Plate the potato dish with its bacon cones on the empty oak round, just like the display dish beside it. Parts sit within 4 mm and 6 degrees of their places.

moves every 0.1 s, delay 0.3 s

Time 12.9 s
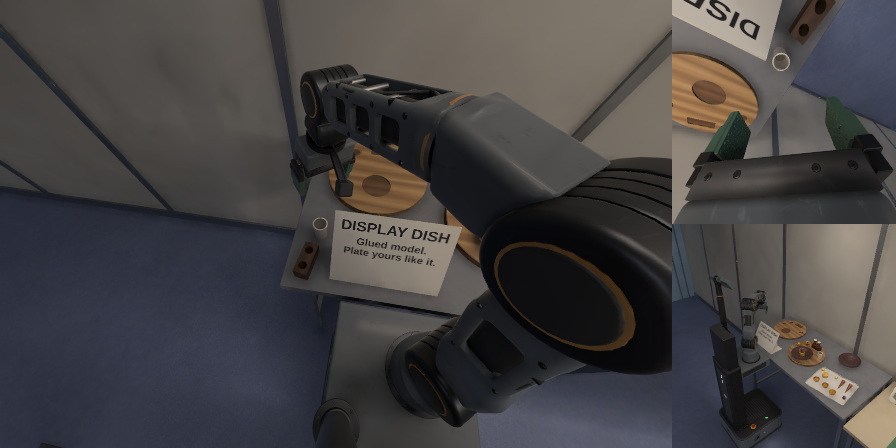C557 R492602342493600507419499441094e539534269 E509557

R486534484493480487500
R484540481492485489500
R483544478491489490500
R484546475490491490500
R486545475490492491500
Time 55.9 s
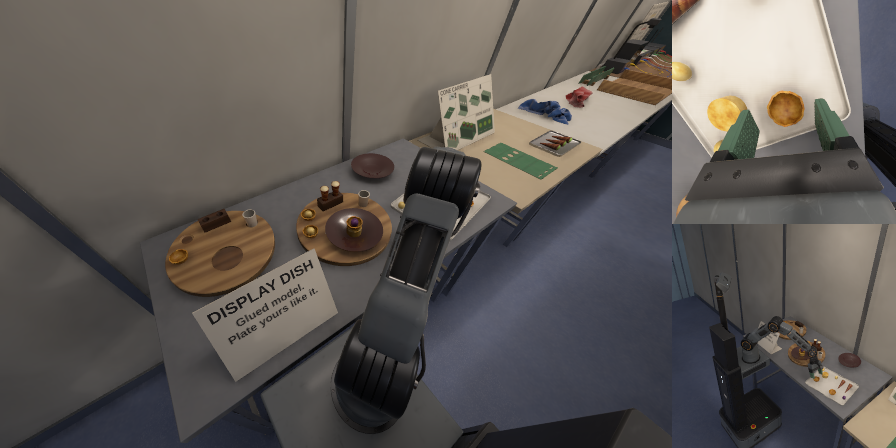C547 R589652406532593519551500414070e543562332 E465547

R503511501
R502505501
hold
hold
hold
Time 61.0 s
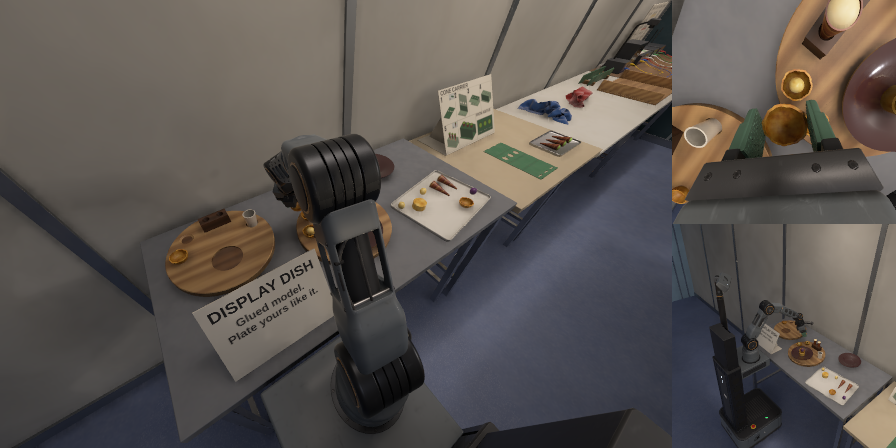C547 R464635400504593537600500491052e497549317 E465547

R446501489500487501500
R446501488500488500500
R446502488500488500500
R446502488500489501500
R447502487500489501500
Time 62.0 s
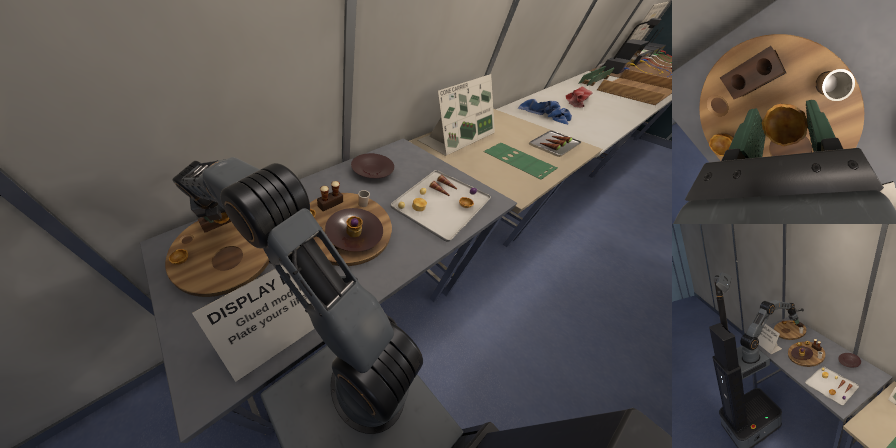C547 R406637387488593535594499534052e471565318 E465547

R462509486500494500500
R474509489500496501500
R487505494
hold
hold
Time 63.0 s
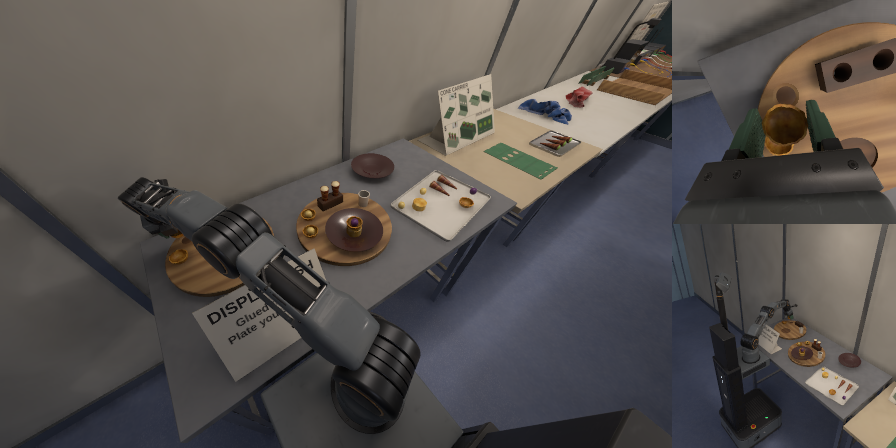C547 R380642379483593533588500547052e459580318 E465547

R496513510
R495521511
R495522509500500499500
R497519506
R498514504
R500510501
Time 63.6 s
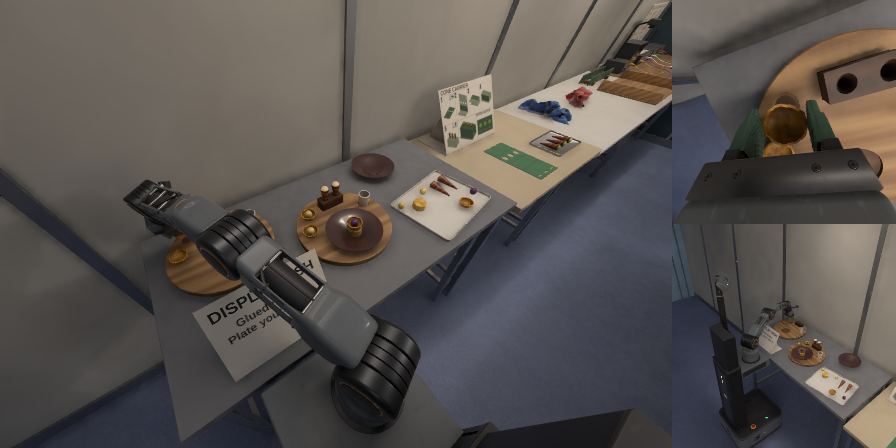C547 R378648382483593533588500547052e456590321 E465547

R500508500
R500505500
hold
hold
R500500500500500500509
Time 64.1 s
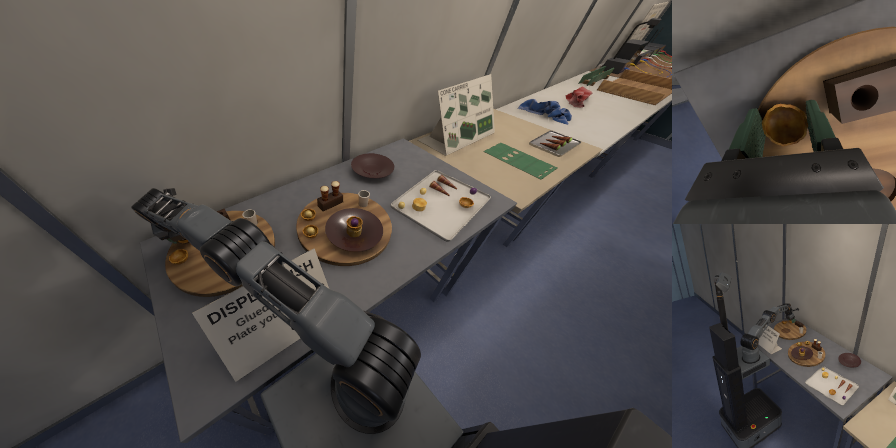C547 R378655384484593533588499547052e455593322 E465547

hold
hold
hold
hold
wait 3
R501489499
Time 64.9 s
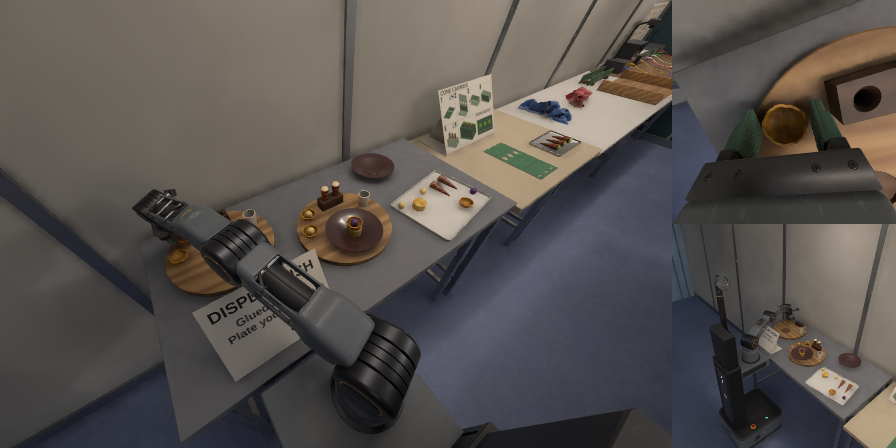C547 R378655384484593533588499547061e455593322 E465547

R503476497
R513466496500501501500
R526464497500503501483
R541470502500505500500
R551480505501506500500
R555487507501507500500
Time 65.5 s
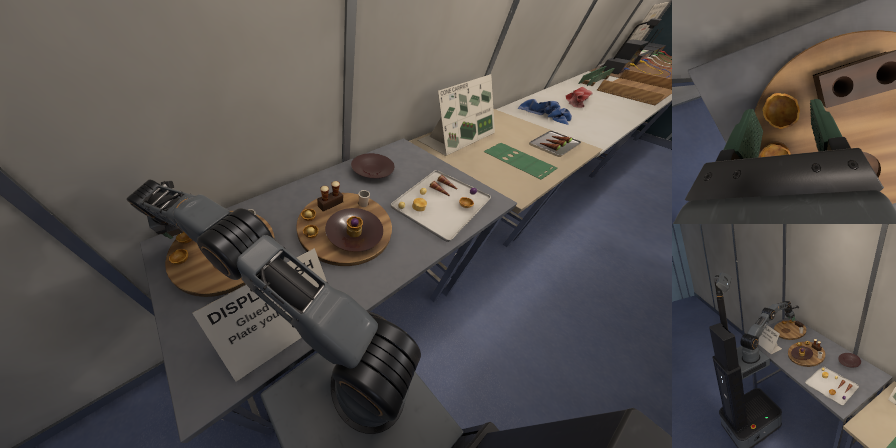C547 R383642383483593533589500545061e460580319 E465547

R557490508501507500500
R556492510500508500500
R556494511500508499500
R557495511501509499500
R557496511501510500500
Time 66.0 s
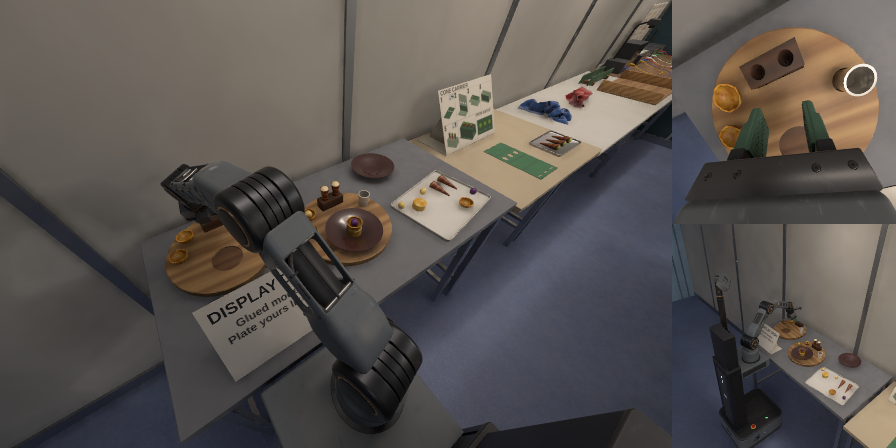C547 R412635386487592537594500534044e477558316 E465547

R557496512501510500500
R556497513501510500500
R556498513501511500500
R556499514502511499500
R556499515502511499500
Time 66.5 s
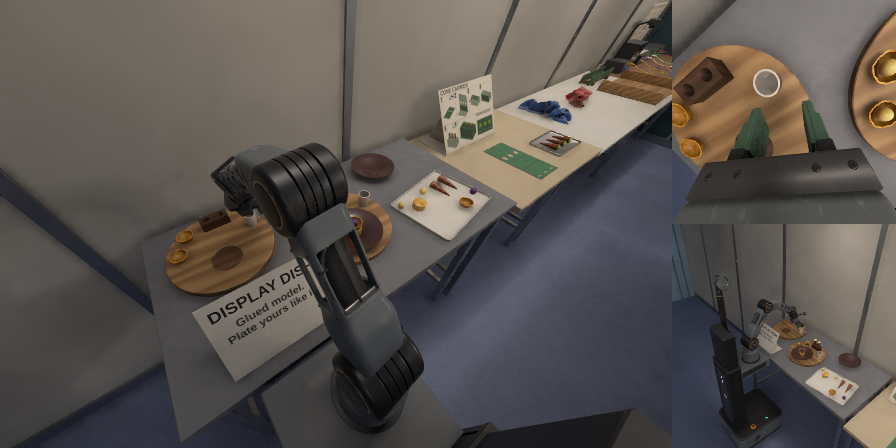C547 R442633392493591540599500517044e492549313 E465547

R556499515501511500500
R556500515501511500500
R556501515502511499500
R555502516502511499500
R555502517502512499500
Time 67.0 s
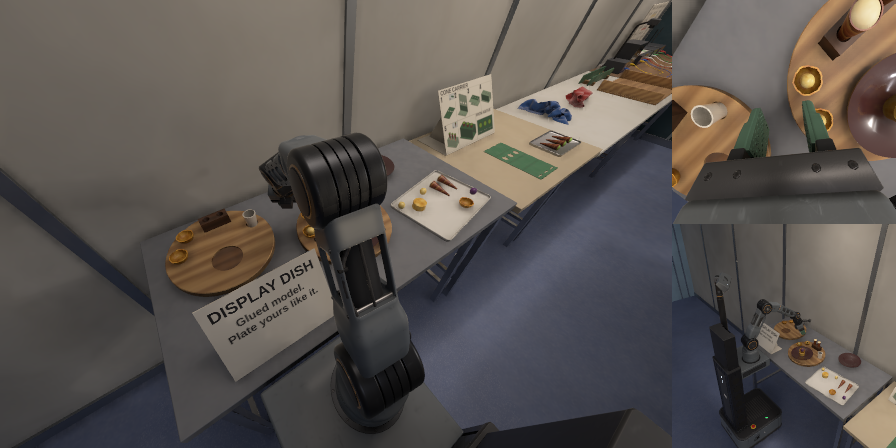C547 R472632400501590543600500497044e503545312 E465547

R555503517501512499500
R555503518501511500500
R555503519502511500500
R555504519502511499500
R554505519501511499500
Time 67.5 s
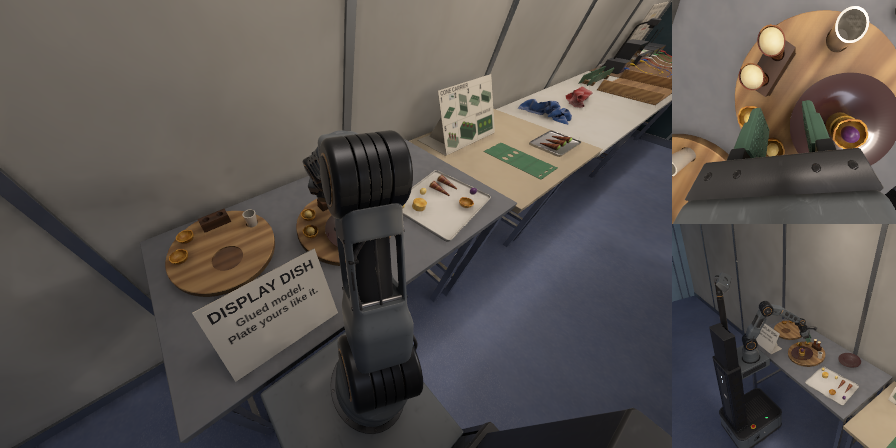C547 R502634409511589544597500476044e511545316 E465547

R554505520502511499500
R554506520502511499500
R554506521501510499500
R553507522501509499500
R553508522501509499500
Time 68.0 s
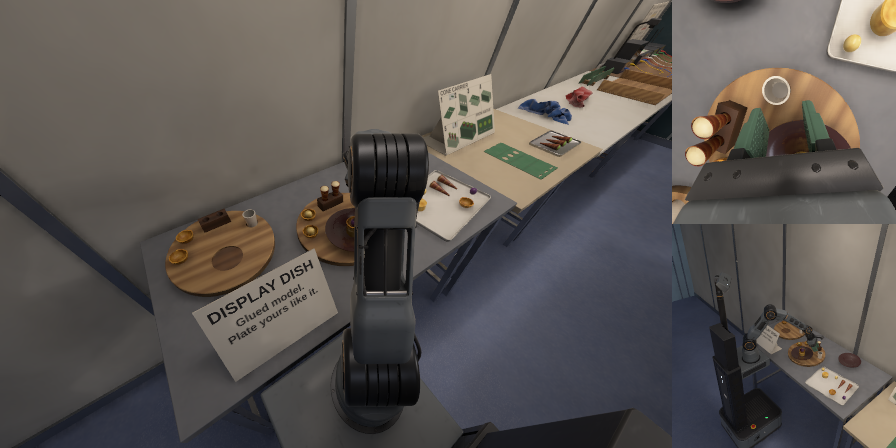C547 R531636419520588543590500457044e519550324 E465547

R552508522502509499500
R552508522502509499500
R551510523501508499500
R551511524501507499500
R549513525501507499500
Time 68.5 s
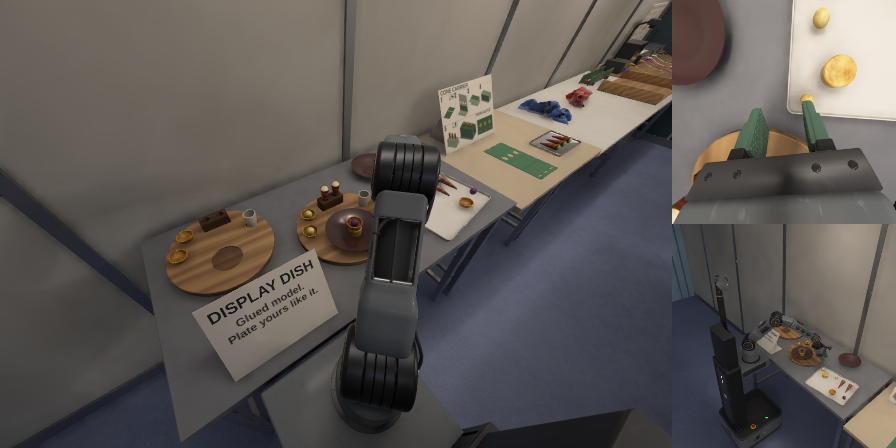C547 R560640431528587541582501442044e530561335 E465547

R546515524501506499500
R535516520501504499500
R522514516501503499500
R510508510
hold
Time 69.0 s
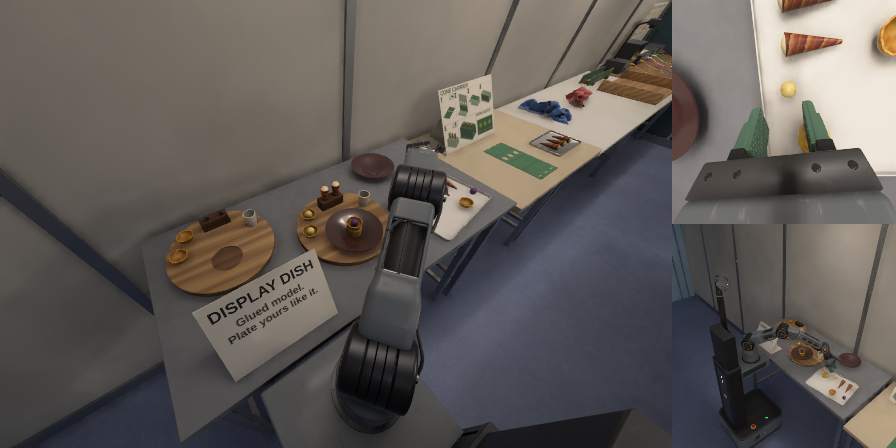C547 R584647442534586538574500433044e541581346 E465547

hold
hold
hold
hold
R502506502
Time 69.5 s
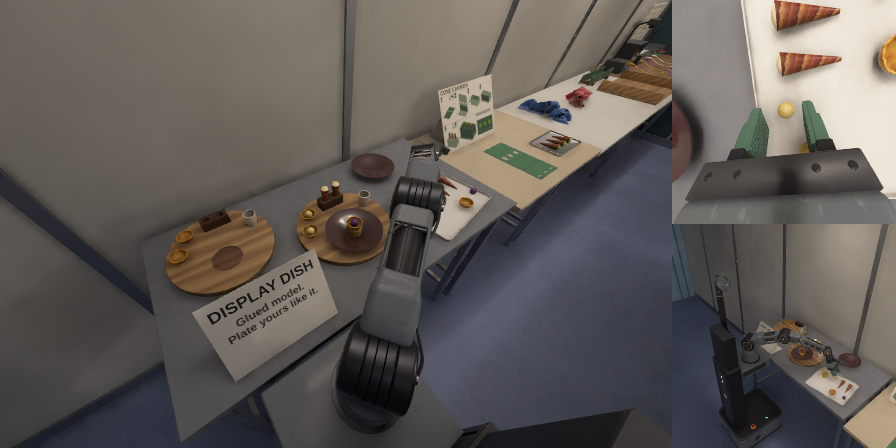C547 R587649445535586538573500432044e543587348 E465547

R504512504
R505516505
R504515505
R504513504
R503510503
R502505502
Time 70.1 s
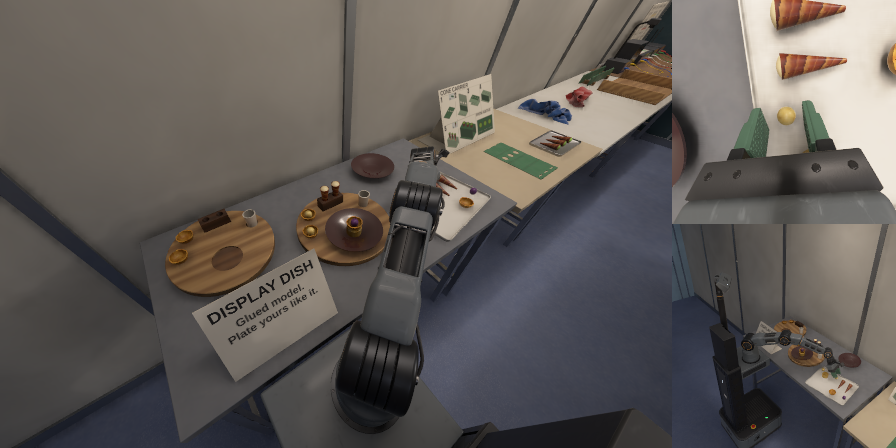C547 R588654447535586538573500432044e544593350 E465547

hold
hold
hold
R500500500500500500480
hold
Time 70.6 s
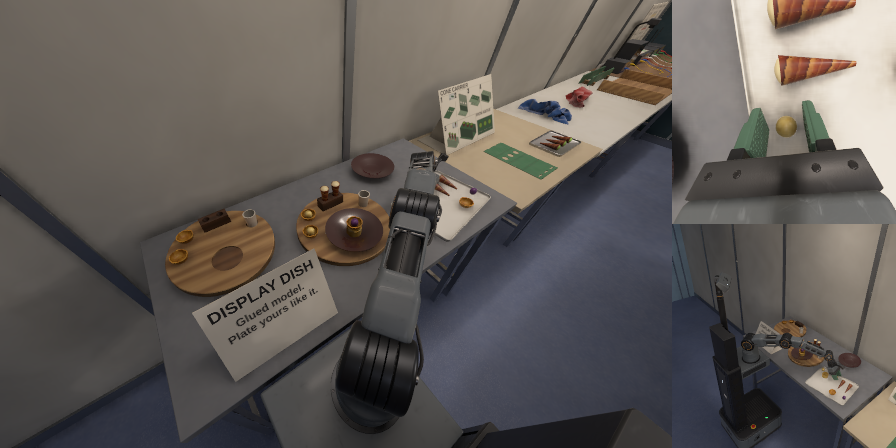C547 R589658448535586538573500432044e544597351 E465547

hold
hold
hold
hold
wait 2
R500489500
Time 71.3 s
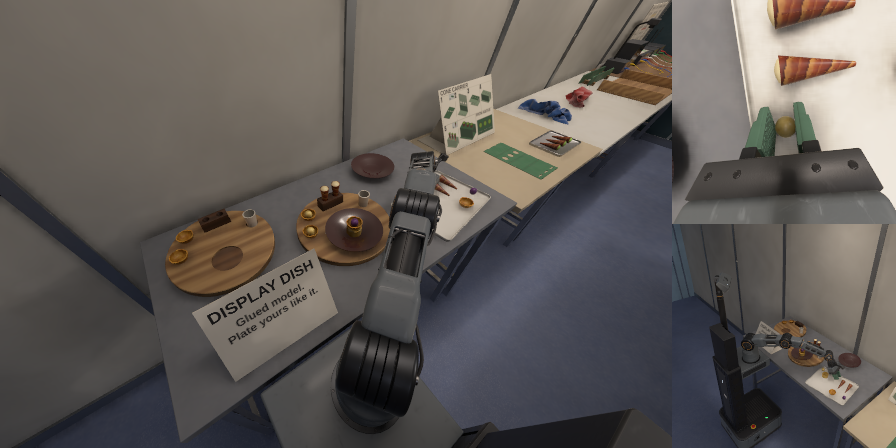C547 R589658448535586538573500432025e544597351 E465547

R498478499
R487468495500498500500
R474467490499496500500
R462471485499494500500
R455480481499493501500
R451486480499493501500
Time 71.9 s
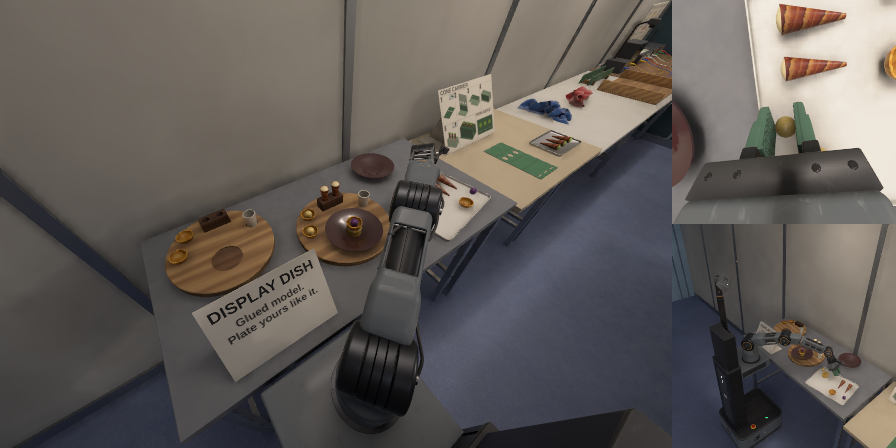C547 R584646446534586539575500434025e541585348 E465547

R450489479499492501500
R449491479499492501500
R450492479498491501500
R449494480498490501500
R449495480498490501500
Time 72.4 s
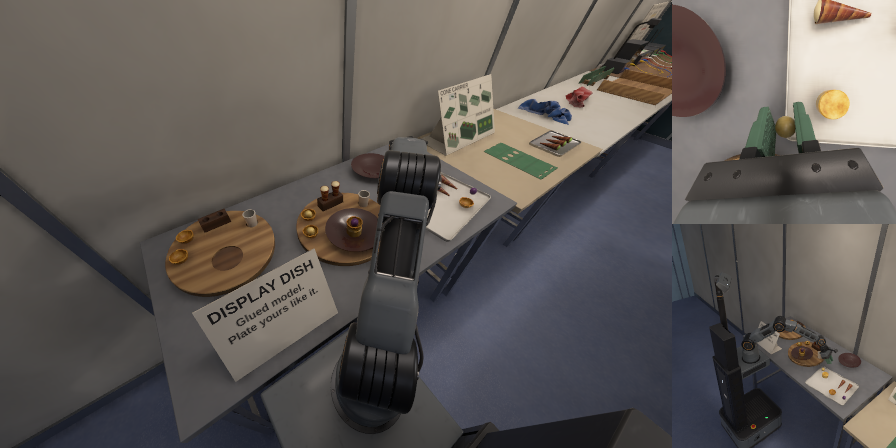C547 R559638435527587542584500445025e530563337 E465547

R449495480498490501500
R449495479498489501500
R448496479498488501500
R448497479498488501500
R448497480498489501500
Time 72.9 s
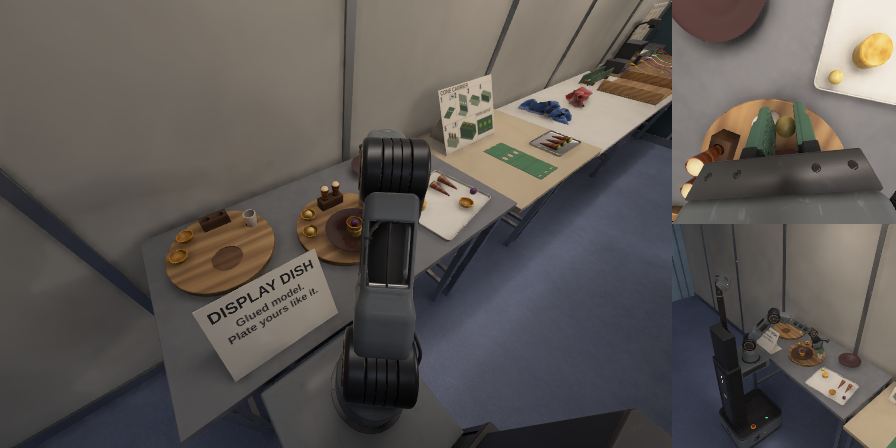C547 R532635424518588544592500462025e520552327 E465547

R448497480498488501500
R448498479498488501500
R448498479498488501500
R448498479498487501500
R448499479498487500500
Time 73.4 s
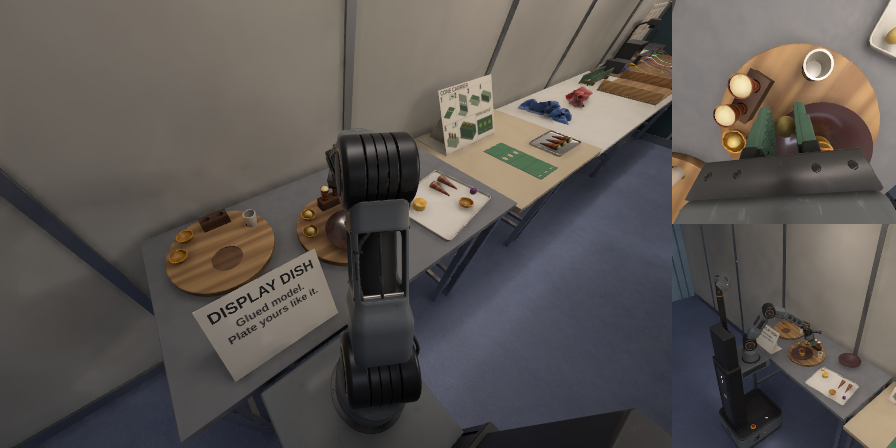C547 R504633412508589544598500483025e512546318 E465547

R448499479498488500500
R448499479498488500500
R448500479498487501500
R448500479498487501500
R448500479498488500500
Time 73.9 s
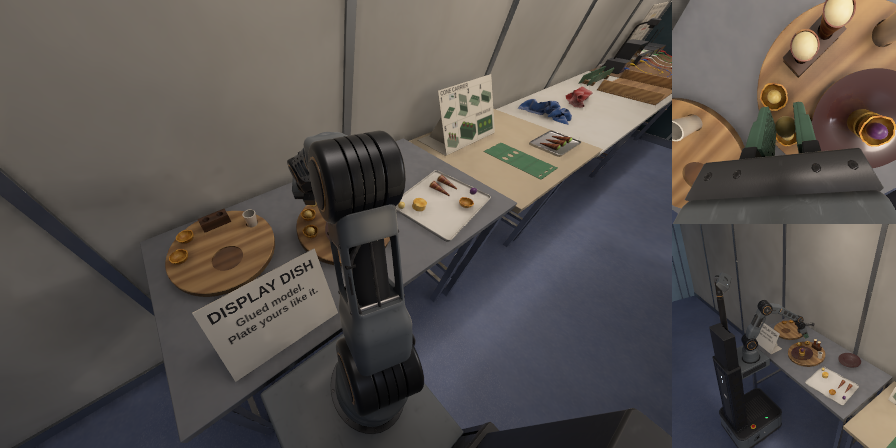C547 R477633400498591542600499505025e505544312 E465547

R448500478498488500500
R449500478498488500500
R449500479498489500500
R449501479498489500500
R448502478499489500500
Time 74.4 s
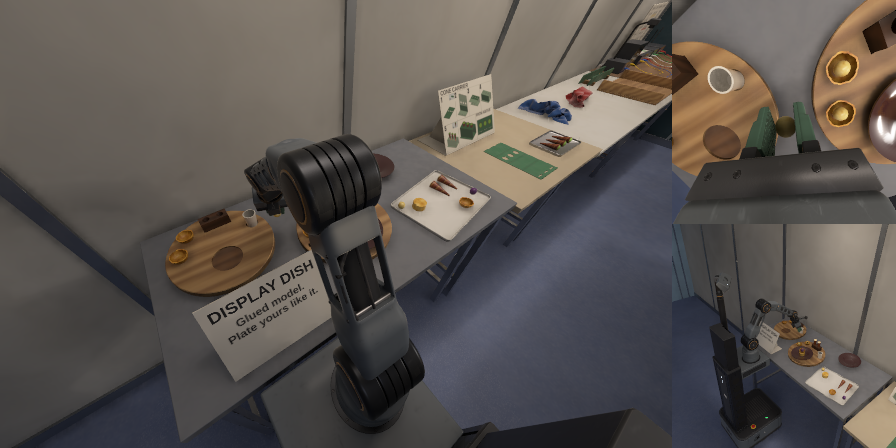C547 R449632389489592537596500528025e497545310 E465547

R449502478499489500500
R449502478498490500500
R449502479498491500500
R450502479499491500500
R450503478499492500500
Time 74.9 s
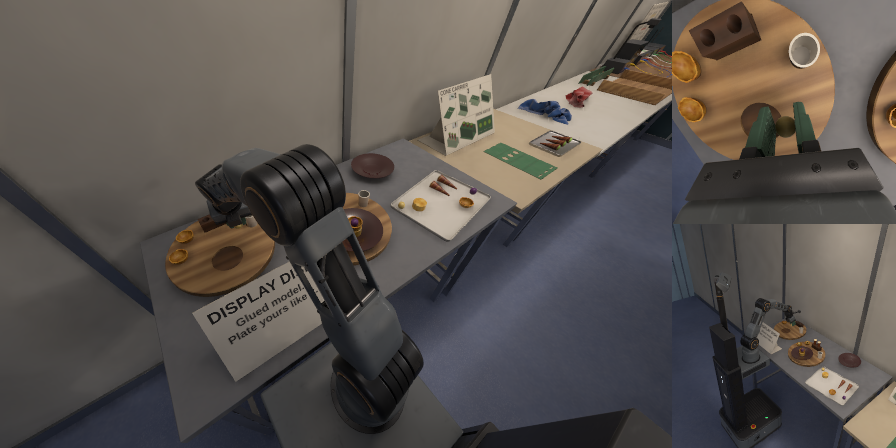C547 R422633377484593532589500546025e486549309 E465547

R450504478499492500500
R451506479499493500500
R454507480499494500500
R463508484500495500500
R475508489500496500500
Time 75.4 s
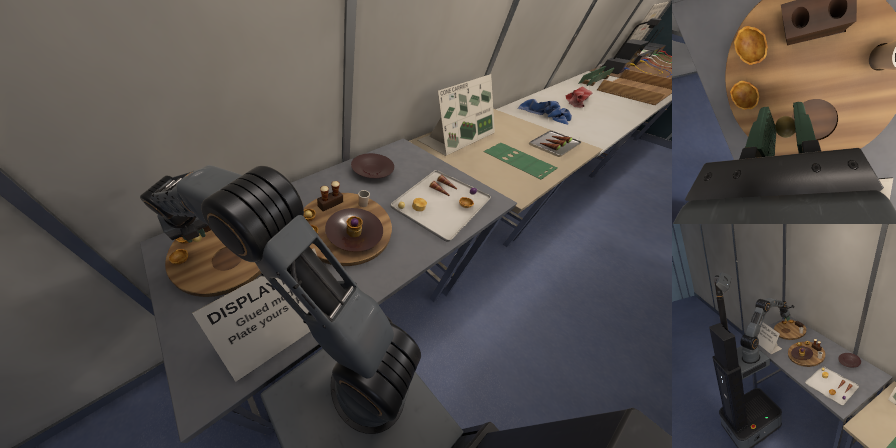C547 R395635365480594528581500558025e472558309 E465547

R488505495
R496502499
hold
hold
hold
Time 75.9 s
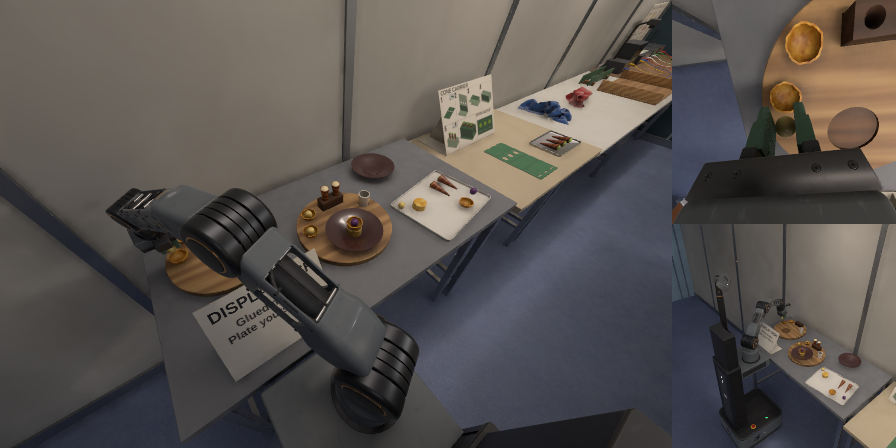C547 R383638360479594526578500563025e465565309 E465547

R497506504
R494513508
R492520510
R493522509
R496519505
R498514502
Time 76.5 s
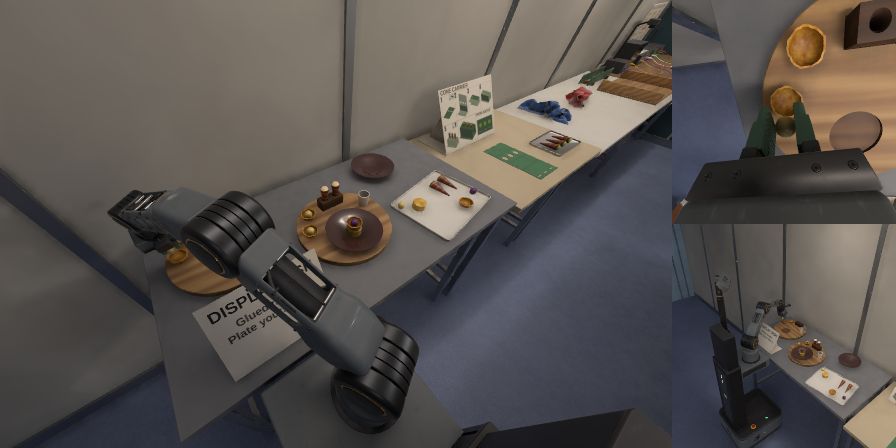C547 R382642362479594526578500563025e462570311 E465547

R500510501
R500508501
R500505500
hold
hold
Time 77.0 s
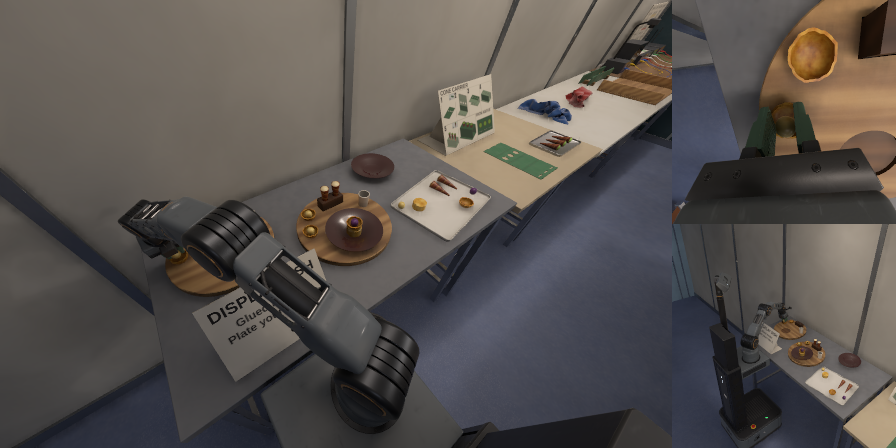C547 R380651364479594526578500563025e460574313 E465547

hold
R500500500500500500510
hold
hold
hold
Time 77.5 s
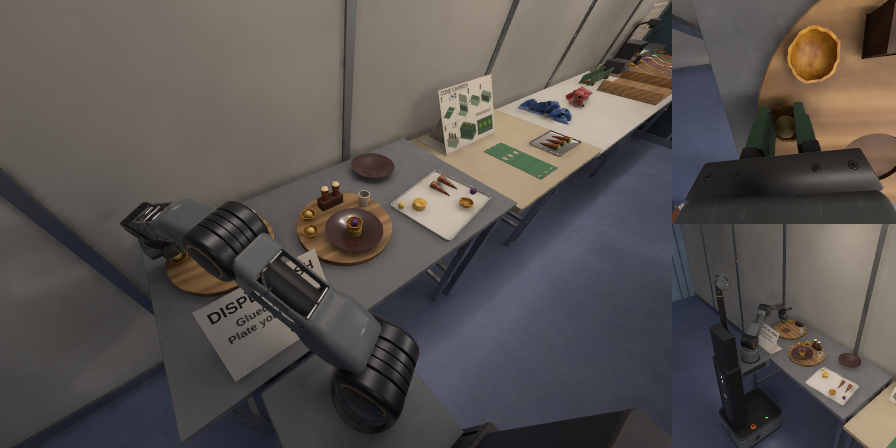C547 R380651364479594526578500563025e459574313 E465547

hold
hold
hold
hold
hold
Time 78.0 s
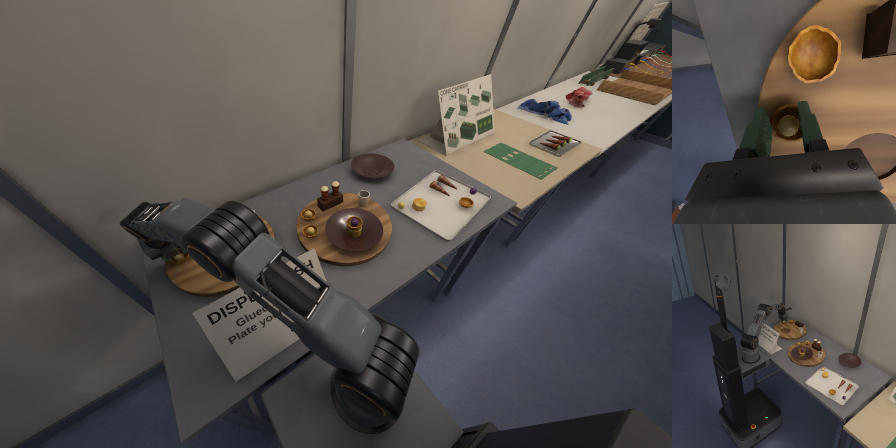C547 R380651364479594526578500563035e459574313 E465547

hold
R500498501
R501495501500501500500
R501493500500504500500
R502494498500508500531
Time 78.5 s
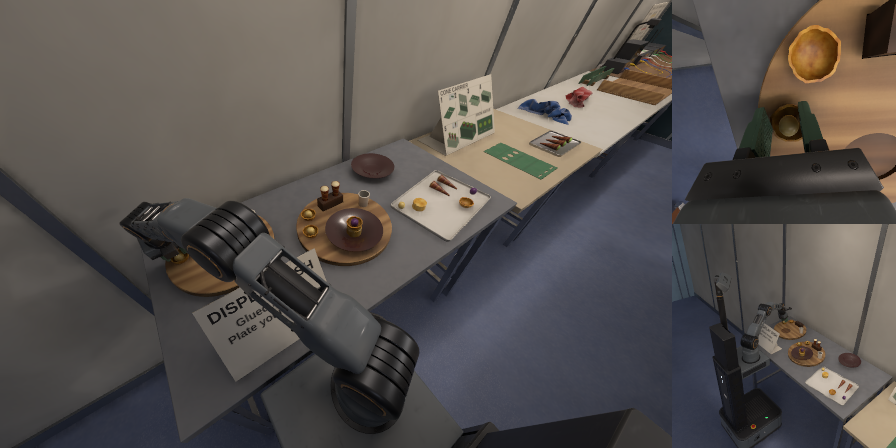C547 R380651364479594526578500563035e459574313 E465547

R502496497500511500500
R504497496500514500500
R504498496501514500500
R503499496501512500500
R502500498500508500500
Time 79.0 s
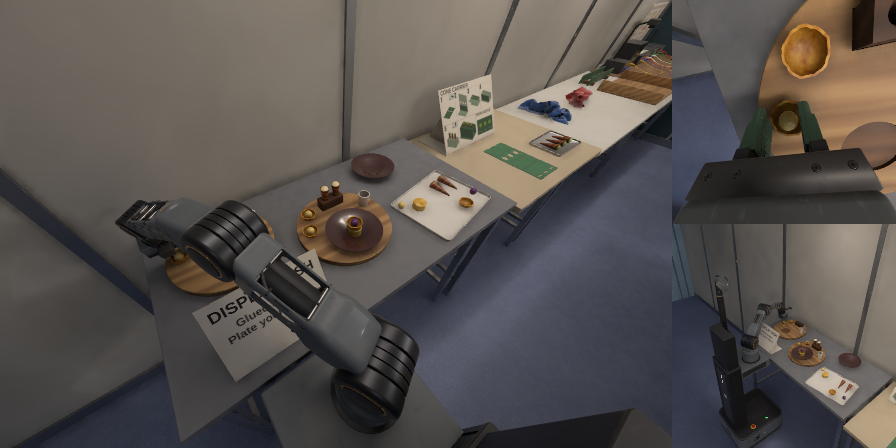C547 R381649364482594529585500552039e460573311 E465547

hold
hold
R500501500
hold
R500500500
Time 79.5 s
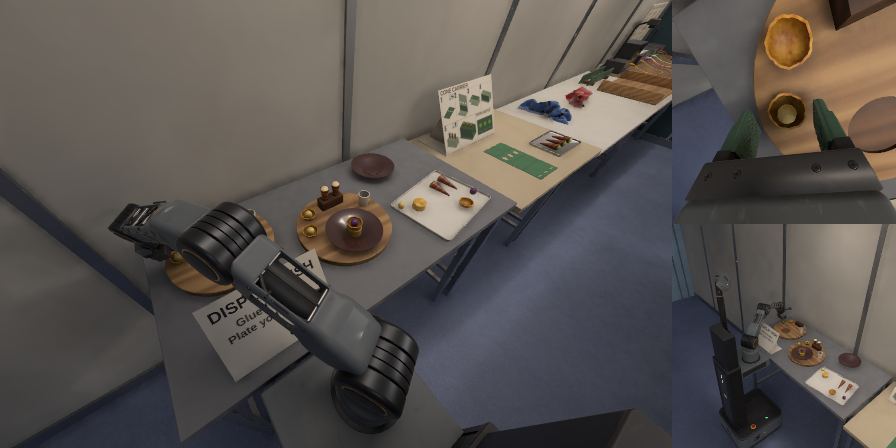C547 R382648362487594532592500538066e459573310 E465547

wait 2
R499507502
R498513504
R498516504
R498512503
R499507502
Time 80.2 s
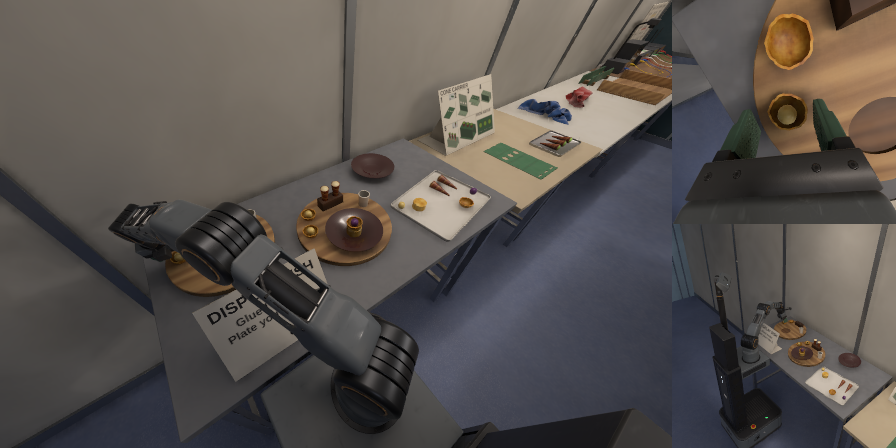C547 R382650363487594531592500538066e458575311 E465547

hold
hold
hold
R500500499500500500488
hold
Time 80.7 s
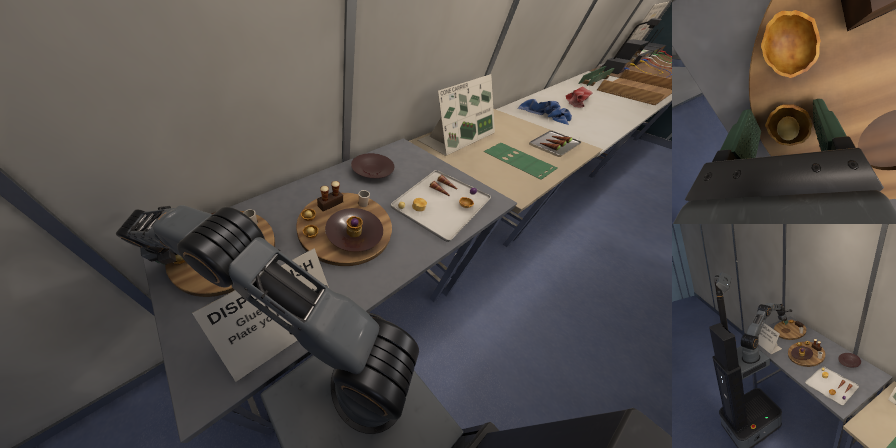C547 R381655364487594532592500538066e457577312 E465547

R500500500
hold
hold
hold
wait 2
R500500500500500500508
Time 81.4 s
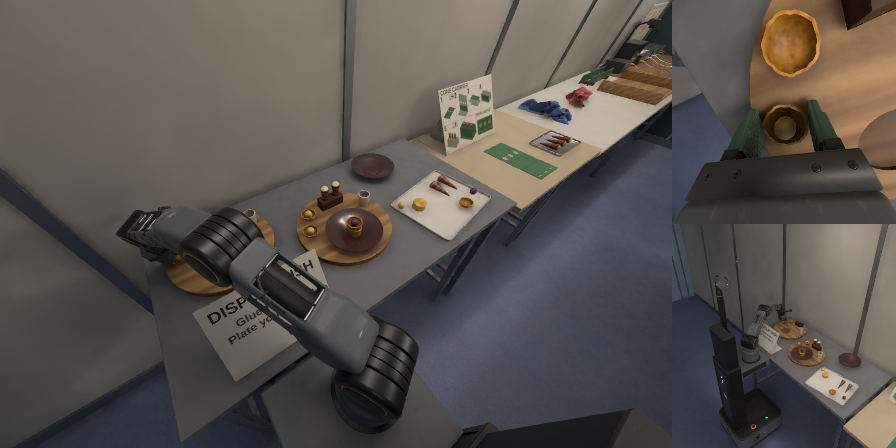C547 R381655364487594532592500538054e457577312 E465547

hold
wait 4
R500498500500498500500
R500495500500496500500
R500492500499492500500
R499491499498487499500
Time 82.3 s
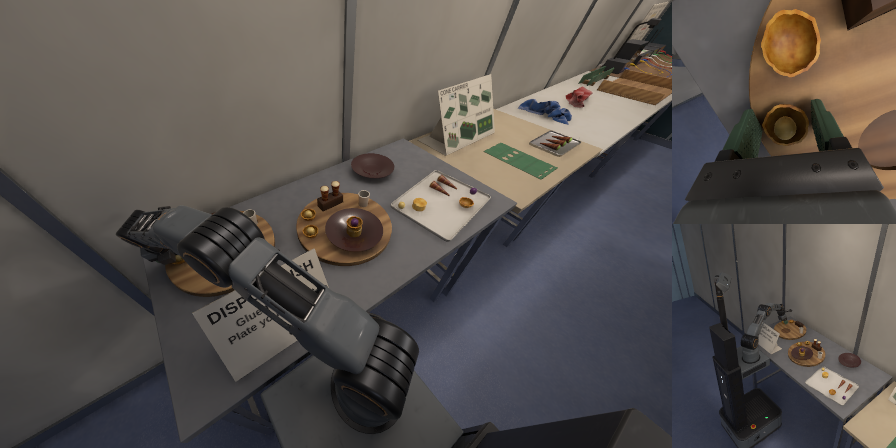C547 R381654364487594531592500539062e457577312 E465547

R499492499498484499500
R499496499498483498500
R500499500497483498500
R500501500498484498500
R500501500499487499500
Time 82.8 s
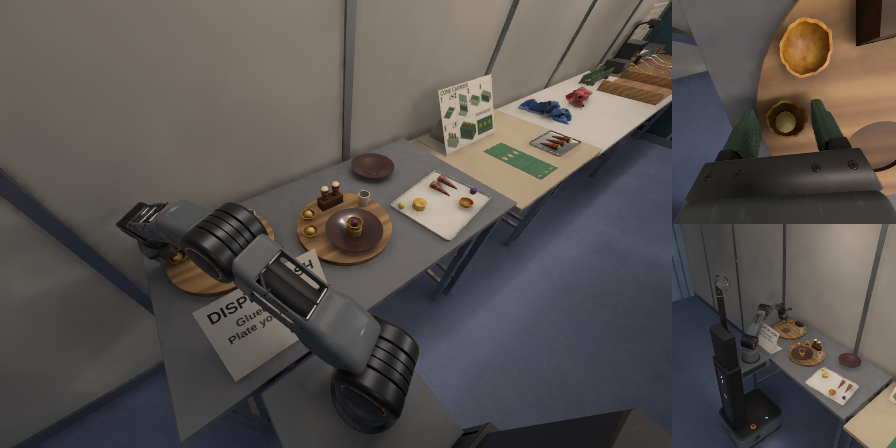C547 R380651363482595525580500560062e459575313 E465547

R500500499499492499500
R500500500499496500500
R500500500
hold
R500500500500500500500
